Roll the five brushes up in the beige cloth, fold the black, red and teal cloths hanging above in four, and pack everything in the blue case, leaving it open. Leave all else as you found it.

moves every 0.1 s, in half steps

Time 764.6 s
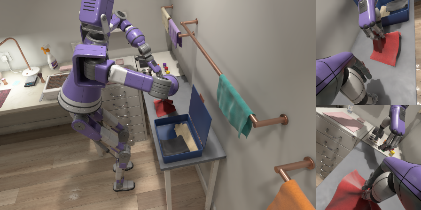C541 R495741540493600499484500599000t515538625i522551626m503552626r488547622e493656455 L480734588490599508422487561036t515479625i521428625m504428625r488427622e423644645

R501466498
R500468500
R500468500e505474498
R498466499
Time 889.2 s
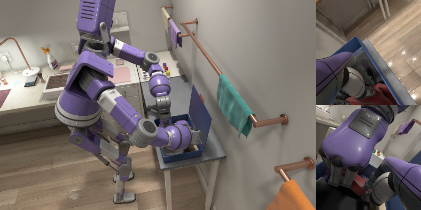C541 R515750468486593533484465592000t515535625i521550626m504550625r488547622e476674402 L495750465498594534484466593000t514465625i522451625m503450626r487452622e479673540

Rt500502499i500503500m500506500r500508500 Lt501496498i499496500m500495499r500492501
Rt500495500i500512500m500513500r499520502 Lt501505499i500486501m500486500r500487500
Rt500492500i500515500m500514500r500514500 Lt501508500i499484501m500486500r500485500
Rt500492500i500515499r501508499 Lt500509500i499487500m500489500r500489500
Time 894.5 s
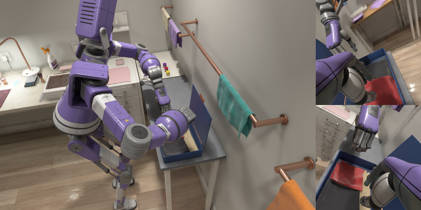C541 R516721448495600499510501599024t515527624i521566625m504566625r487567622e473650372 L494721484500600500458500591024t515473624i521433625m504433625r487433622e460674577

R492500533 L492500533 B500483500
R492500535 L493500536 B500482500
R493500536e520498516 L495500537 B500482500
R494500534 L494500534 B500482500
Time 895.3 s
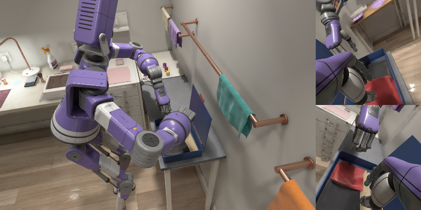C541 R516720448495600499510501599024t515527624i521566625m504566625r487567622e482651364 L493720484500600500458500591024t515473624i521433625m504433625r487433622e453670574

R495500532 L495500530 B500484500
R495500530 L496500528 B500485500
R494498530 L494500530 B500485500
R495500526 L495500526 B500486500
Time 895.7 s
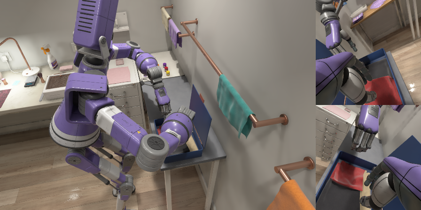C541 R516720448495600499510501599024t515527624i521566625m504566625r487567622e487652361 L493720484500600500458500591024t515473624i521433625m504433625r487433622e449667572

R496500522 L496500524 B500488500
R496500522 L496500522 B500489500
R497500520 L497500520 B500490500
R498500518 L498500518 B500491500
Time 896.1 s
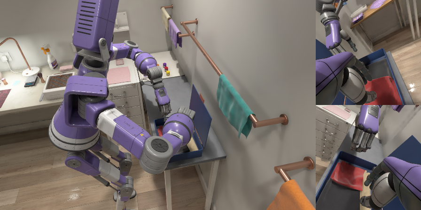C541 R516720448495600499510501599024t515527624i521566625m504566625r487567622e489653359 L493720484500600500458500591024t515473624i521433625m504433625r487433622e447665570

R497500514 L497500514 B500492500
R498500512 L498500510 B500494500
R497500508 L498500510 B500496500
R498500506 B500497500
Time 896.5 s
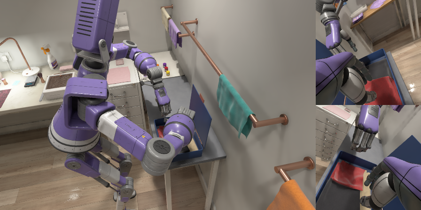C541 R516720448495600499510501599024t515527624i521566625m504566625r487567622e491654358 L493720484500600500458500591024t515473624i521433625m504433625r487433622e445664568

hold
hold
hold
L499502502
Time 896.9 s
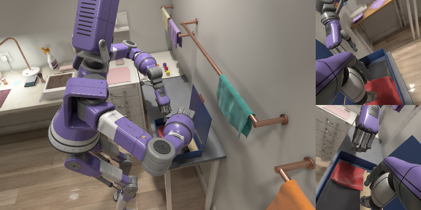C541 R516720448495600499510501599024t515527624i521566625m504566625r487567622e491654358 L493720483500600500458500591024t515473624i521433625m504433625r487433622e445664568

hold
hold
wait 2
B500497500
B500493500
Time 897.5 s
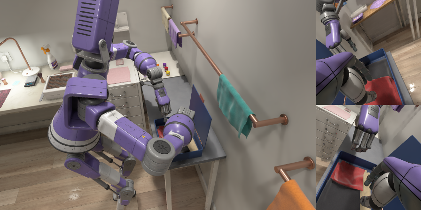C541 R516720448495600499510501599024t515527624i521566625m504566625r487567622e491654358 L493721484500600500458500591024t515473624i521433625m504433625r487433622e445664568

B500488500
B501483501
B501479501
B501475501
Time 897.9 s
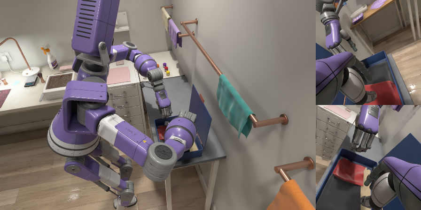C541 R517720442495600499510501600024t515527624i521566625m504566625r487567622e493654352 L494721477500600500458500591024t515473624i521433625m504433625r487433622e446664562

B501471501
B501468501
B501466501
B501463501
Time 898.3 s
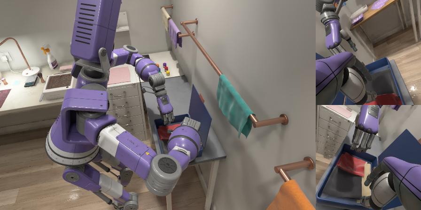C541 R519720430495600499510501600024t515527624i521566625m504566625r487567622e495654339 L497721465500600500458500591024t515473624i521433625m504433625r487433622e448664549

B501462501
B501460501
B501459501
B501459501
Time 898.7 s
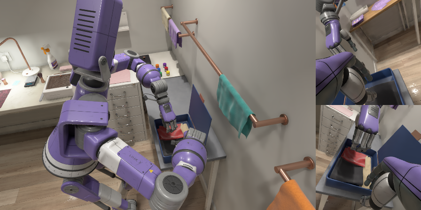C541 R522720414495600499509501600024t515527624i521566625m504566625r487567622e498654324 L500721450500600500458500591024t515473624i521433625m504433625r487433622e451664533

B501461501
B501462501
B501464501
B501466501
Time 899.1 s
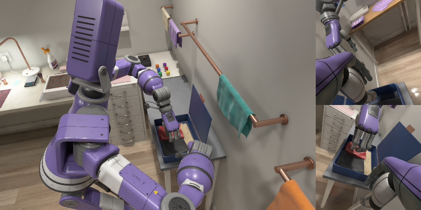C541 R525720399495600499509501600024t515527624i521566625m504566625r487567622e502654308 L502721434500600500458500591024t515473624i521433625m504433625r487433622e453664518

B501469501
B501472501
B501476501
B501480501
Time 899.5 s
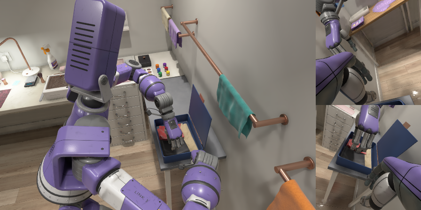C541 R528720388495600499509501600024t515527624i521566625m504566625r487567622e504654297 L505721423500600500457500590024t515473624i521433625m504433625r487433622e455664507

B501484501
B500488500
B500493500
hold
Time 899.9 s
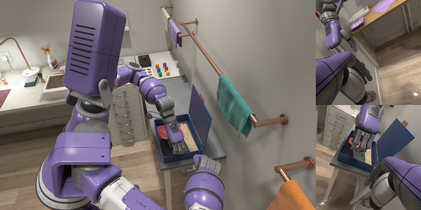C541 R529721382495600499509501600024t515527624i521566625m504566625r487567622e505654292 L506721418500600500457500590024t515473624i521433625m504433625r487433622e456664502

hold
hold
hold
hold
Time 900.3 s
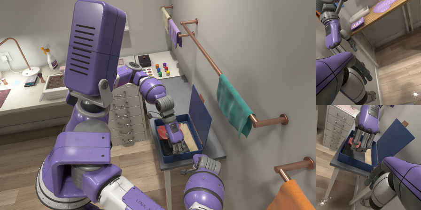C541 R529720383495600499509501600024t515527624i521566625m504566625r487567622e505654292 L506721418500600500457500590024t515473624i521433625m504433625r487433622e456664502

R500496500500502500500t500495500i500505500m500505500r500505500 L502496501500498500500t500505500i500495500m500495500r500495500
R500492500501504498500t500490500i500510500m500511500r500511500 L504494501498496499500t500511500i500490500m500489500r500489500
R501486498503508497500t500489500i500511500m500511500r500511500 L508486503497492497500t500511500i500490500m500490500r500490500
R501480498505512498500 L509480503497488497500r500494500
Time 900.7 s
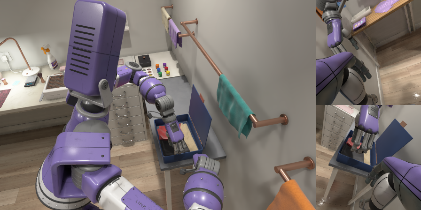C541 R529719383496600500511500599042t515518624i521576625m504576625r487577622e505653291 L507719418501600499455501589043t515482624i521424625m504424625r487423622e456664502

R501474498505518498500 L513474505497484497500i500497500
R501470498506520496500 L517470506496482494500
R503468497506520496500 L518466504496480494500
R501466496506520496500 L518468504495480496500
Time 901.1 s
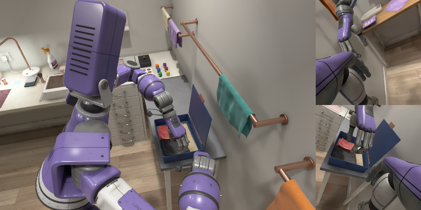C541 R529713382499600505524496597048t515515624i521579625m504578625r487579622e502652288 L510713419504600496444505583048t515485624i521422625m504422625r487422622e454662503

R501466496506522496500 L518466504495480496500
R501468498506520494500 L517468506496480494500
R501468498506520494500 L519466507494480494500
R501468498508520496500 L517468506494480494500
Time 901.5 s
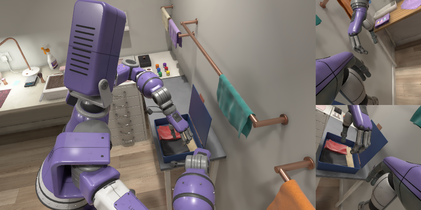C541 R529706382503600509538490592048t515515624i521579625m504578625r487579622e499650284 L514706420508599493433511574048t515485624i521422625m504422625r487422622e453661504

R501468496508522496500 L517468506496480494500
R501466496506522496500 L518466504496480494500
R501466496506522496500 L518466504496480494500
R501466498506520496500 L518466504496480494500
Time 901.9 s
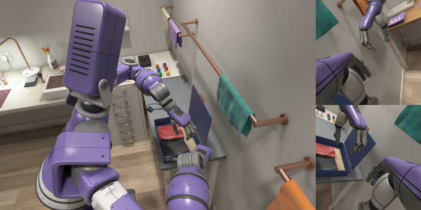C541 R530699381508599513551485584048t515515624i521579625m504578625r487579622e497650282 L517699421514599491424516563048t515485624i521422625m504422625r487422622e453660504

R501468498506520496500 L517468506495480496500
R501468498506520494500 L519466507493480495500
R503468499506522494500 L519466505494480494500
R503466499506522496500e502490501 L518464504496480494500
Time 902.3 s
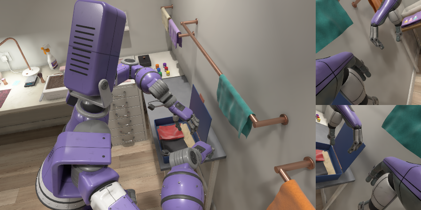C541 R530694381513598516561480577048t515515624i521579625m504578625r487579622e496650281 L521694422517598490417520552048t515485624i521422625m504422625r487422622e454660504

R506460500506522496500 L518460504496478494500
R509456499506522494500 L519456505496478492500
R512452502505522493500 L520452503498478493500
R518446504505522493500 L523448502498478493500e536488489
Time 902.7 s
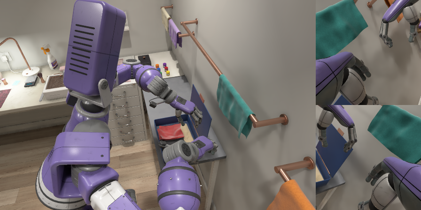C541 R532684381520596517573474564048t515515624i521579625m504578625r487579622e497648282 L525684423524597490411526537048t515485624i521422625m504422625r487422622e458659503

R521442506505524493500 L522442504499476491500
R524442504505524493500 L522440504499476491500
R522442504503524492500 L522440504499476491500
R522440504503524492500e530474530 L525440502499476491500
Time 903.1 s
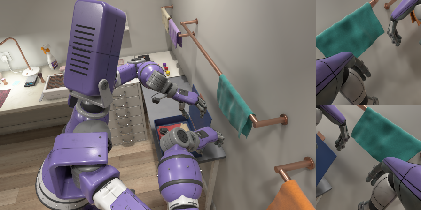C541 R537673382526595517580469551048t515515624i521579625m504578625r487579622e502645286 L529673424530595493408531523048t515485624i521422625m504422625r487422622e466657500

R521442506505524493500e529472532 L523444502498476493500
R521442506505524493500e528472534 L522442504498476493500
R519450505503520492500 L520450503498480493500
R518456504502518494500 L516456502500482494500
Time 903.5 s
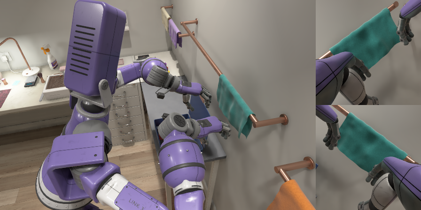C541 R542660383535593514586463535048t515515624i521579625m504578625r487579622e508639293 L535660425537593498407537505048t515485624i521422625m504422625r487422622e475653495

R512470502501512496500 L511470500499488496500
R506480500501508498500 L506480500501492496500
L504490501501496498500
R502498501
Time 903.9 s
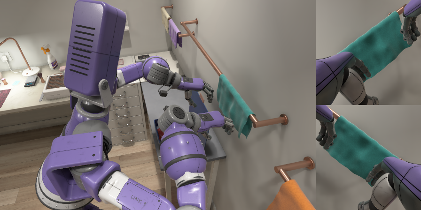C541 R543655383537592512587461529048t515515624i521579625m504578625r487579622e510637296 L537655425539592500408539499048t515485624i521422625m504422625r487422622e478651492

hold
hold
R500494500 L500496500
R500486500 L502488501
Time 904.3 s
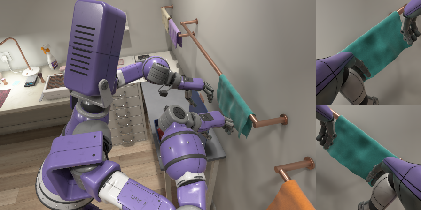C541 R544655383537592512587461529048t515515624i521579625m504578625r487579622e510637296 L537655425539592500408539499048t515485624i521422625m504422625r487422622e479651492

R502470501 L502472501
R504458501 L504458501
R506444502 L504442499
R506436502e503462510 L506436502499500502500e516456491
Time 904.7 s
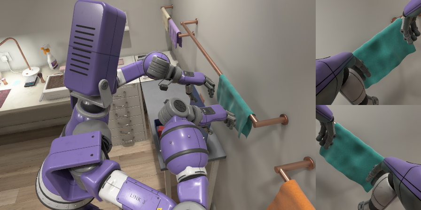C541 R544649383537592512587461529048t515515624i521579625m504578625r487579622e511633297 L537649425539592500408539499048t515485624i521422625m504422625r487422622e481646491

R506434502499500502500e503460510 L506432502
R506430502e502456513 L506430502
R508434503499500502500 L508434501501500503500
R512436502499500502500 L512438502501500504500
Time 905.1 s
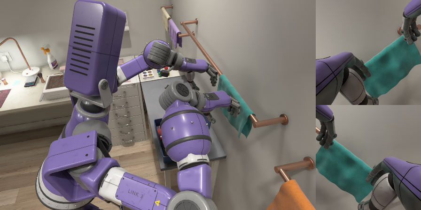C541 R545634384536593512588462529049t515515624i521579625m504578625r487579622e511625300 L538634425538593500407538499048t515485624i521422625m504422625r487422622e484637489

R518444502498500506500 L518444502500500506500
R522456504497500508500 L522454504500500506500e505458491
R526462505497500508500 L528462506500500506500e500454494
R530468506497500508500 L530466506499500508500e503462491
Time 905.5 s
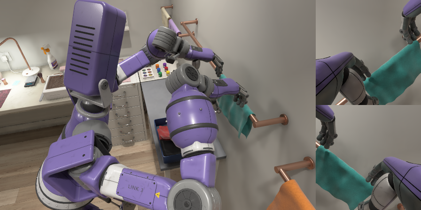C541 R550624384531594510590467530049t515515624i521579625m504578625r487579622e512620304 L543624426533594500406533499048t515485624i521422625m504422625r487422622e486629486

R528472506497500508500 L528472504499500508500
R524478504498500506500 L523478502500500506500
R516484502499500504500 L516486504501500504500
R510490502 L510492502
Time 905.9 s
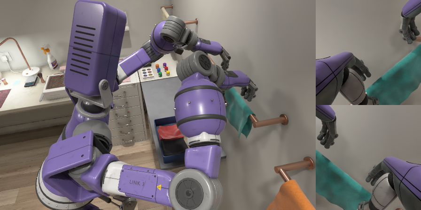C541 R554619385527596509591472531049t515515624i521579625m504578625r487579622e514617308 L547619427528596500404528499048t515485624i521422625m504422625r487422622e488625483

L504496501
hold
R500500500
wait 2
R504502499 L504502499
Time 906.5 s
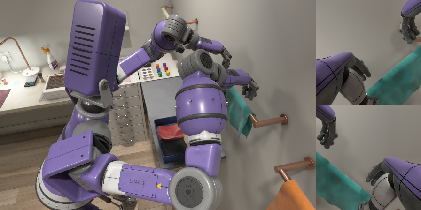C541 R555618385527596509591472531049t515515624i521579625m504578625r487579622e514617308 L548619427528596500404528499048t515485624i521422625m504422625r487422622e488624483

R508504501 L508504501
R517508500 L517506500
R525510501 L523510500
R532512501 L528514499
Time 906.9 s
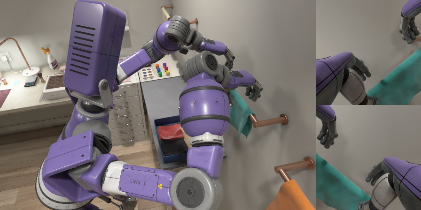C541 R559620385527596509591472531049t515515624i521579625m504578625r487579622e514618308 L551620427528596500404528499048t515485624i521422625m504422625r487422622e489625482

R532516501 L528518499
R525520501 L523520500
R519522500 L517522500
R513522500 L510522502
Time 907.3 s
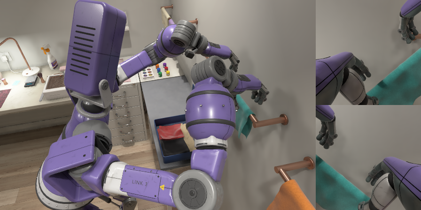C541 R564624385527596509591472531049t515515624i521579625m504578625r487579622e515621309 L556624427528596500404528499048t515485624i521422625m504422625r487422622e490628481

R510524502 L508524501
R508524503 L508524503
R506522502 L508522501
R506520500 L506518502
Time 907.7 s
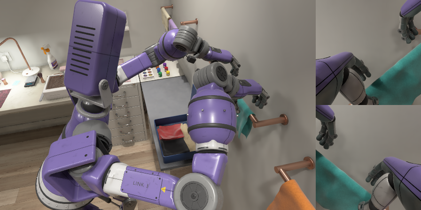C541 R565629386527596509591472531049t515515624i521579625m504578625r487579622e515623308 L557629427528596500404528499048t515485624i521422625m504422625r487422622e490631482

R506518500e498506493 L504516501
R504514499e498500495 L504514501
R502510501 L504512501
R502508501 L502508501
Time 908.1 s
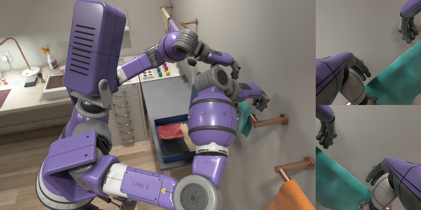C541 R566631386527596509591472530049t515515624i521579625m504578625r487579622e515624307 L558631427528596500404528499048t515485624i521422625m504422625r487422622e489632483

R502506501 L502506501
hold
R500502500
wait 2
Rt500504500i500498500m500497500r500497500 Lt500497500i500503500m500503500r500503500
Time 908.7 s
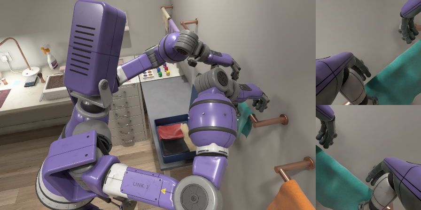C541 R566632386527596509591472531049t515515624i521579625m504578625r487579622e515625307 L558632428528596500404528499048t515485624i521422625m504422625r487422622e489633483

Rt500506500i500495500m500495500r500495500 Lt500495500i500505500m500505500r500505500
Rm500495500r500495500 Lt500495500m500505500r500505500
Rt500504500i500496500m500495500r500494500 Lt500496500i500504500m500505500r500506500
Rt500504500i500496500m500495500r500494500 Lt500497500i500504500m500505500r500506500
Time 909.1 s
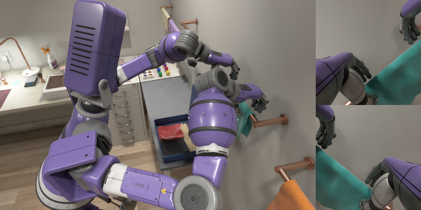C541 R566632386527596509591472531037t515521624i521574625m504573625r487573622e515625307 L558632428528596500404528499037t515480624i521427625m504428625r487428622e489633483

Rt500504500i500496500m500495500r500494500 Lt500497500i500504500m500505500r500506500
Rt500504500i500496500m500495500r500494500 Lt500497500i500504500m500505500r500506500
Rt500504500i500496500m500495500r500494500 Lt500496500i500504500m500505500r500506500
Rt500504500i500496500m500495500r500494500 Lt500496500i500504500m500505500r500506500
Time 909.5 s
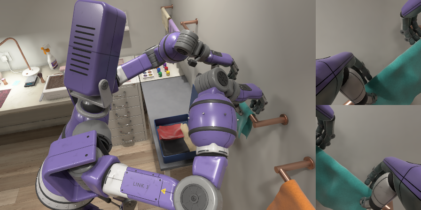C541 R566632386527596509591472531027t515526624i521568625m504566625r487565622e515625307 L558632428528596500404528499027t515476624i521432625m504435625r487436622e489633483

Rt500504500i500496500m500495500r500494500 Lt500496500i500504500m500505500r500506500
Rt500505500i500496500m500495500r500494500 Lt500496500i500504500m500505500r500506500
Rt500505500i500496500m500495500r500494500 Lt500496500i500504500m500505500r500506500
Rt500505500i500496500m500494500r500494499 Lt500496500i500505500m500506500r500506499
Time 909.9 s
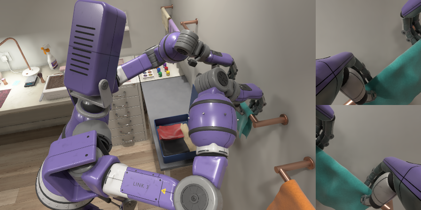C541 R566632386527596509591472531018t515529625i521564625m504561626r487559623e515625307 L559632428528596500404528499019t515472624i521436625m503439626r487442622e489633483

Rt500507499i500496500m500494499r500492499 Lt500495500i500505500m501506499r500507499
Rt500503499i500495500m500497499r501492499 Lt500494500i500506500m501503499r501508499
Ri500494500r501497499 Lt500498499i500507499r501503499
Ri500493500 Lt500495499i500505499m500503499r501504498
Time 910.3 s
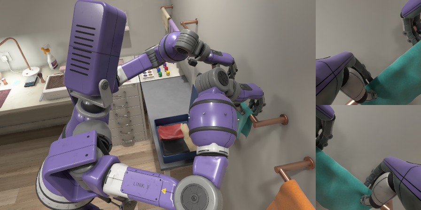C541 R567632386527596509591472531018t515528625i521561626m504559626r487557624e515625307 L559631428528596500404528499018t515473625i521438627m504441626r487444623e489633483

Ri500492499r501498498 Lt500490498i500506498m500505498
Rt500508499i499494498m500496499r501496498 L496504499
Rt500509498
Ri499493497r500497499
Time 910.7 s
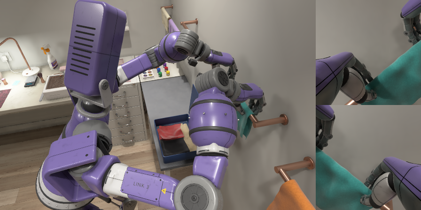C541 R567632386527596509591472531017t515528625i521561627m504559626r487557623e515625307 L559631428528596500404528499017t515472625i522438626m504441626r487444623e489633483

Rt500509498i500493498
hold
hold
hold
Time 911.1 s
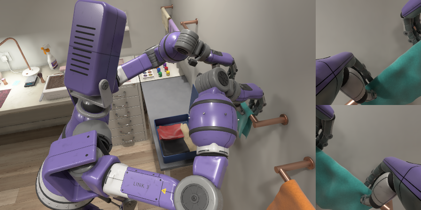C541 R567632386527596509591472531016t515529625i521561627m503559627r487557623e515625307 L559631428528596500404528499017t515472625i522438626m504441626r487444623e489633483

hold
hold
hold
hold
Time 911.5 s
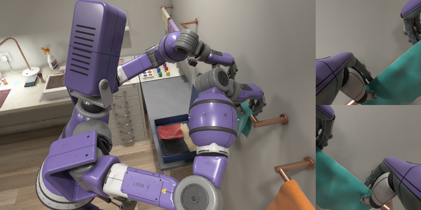C541 R567632386527596509591472531016t515529625i521561627m503559627r487557623e515625307 L559631428528596500404528499017t515472625i522438626m504441626r487444623e489633483

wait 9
R496500501
L496502499
R496498501 L496500499
R496496501 L494498498
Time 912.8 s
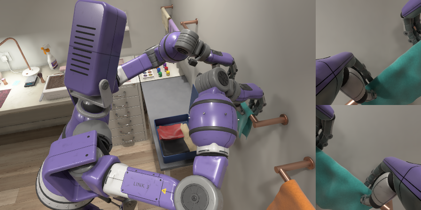C541 R567632386527596509591472530016t515529625i521561627m503559627r487557623e515625307 L559631428528596500404528499017t515472625i522438626m504441626r487444623e489633483

R494494500m501496498 L494496498
R494492500 L492494497
R494490500 L492494497
R492488499 L492494497
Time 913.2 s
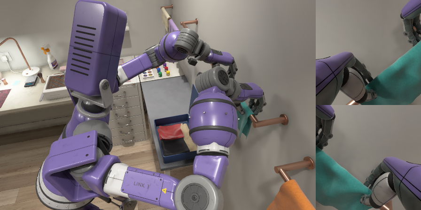C541 R566631386526596509591472531017t515529625i521561627m504559627r487557623e515624307 L558630427528596500404528499016t516471625i522438626m504441626r487445622e489632482

L494496500
R494494500r501497499 L496496501
R496496501
R497496501 L498498499
